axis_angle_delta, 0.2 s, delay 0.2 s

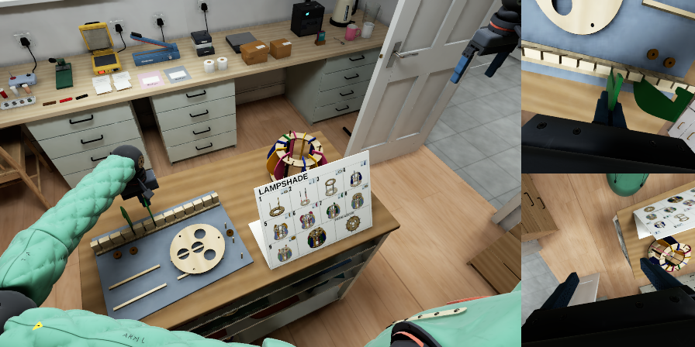R 630 -391 536, 0 0 -100, 0 100 0, 110. L 772 570 127, 1 0 -100, -19 98 0, 3. Base. Camera 107 410 970, 61 -22 -76, -31 -95 3

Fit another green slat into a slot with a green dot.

right position: 0.0 0.0 0.0
left position: 0.0 0.0 1.8; gripper: 0.0
